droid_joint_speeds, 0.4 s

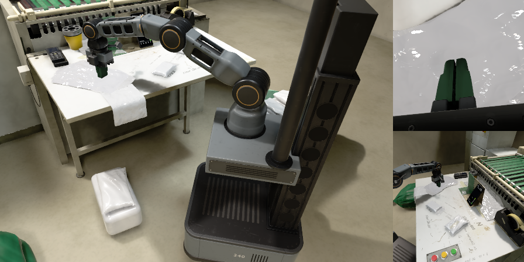R joints 12 58 45 0 77 96, 668 -125 760, 1 1 -100, -95 30 0, 1. Torso joints 283. Camera 118 931 1376, 10 -77 -62, -99 -17 4

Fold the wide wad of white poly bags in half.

[0.00, -0.06, 0.11, 0.00, -0.05, 0.00, 0.94, 0.000]
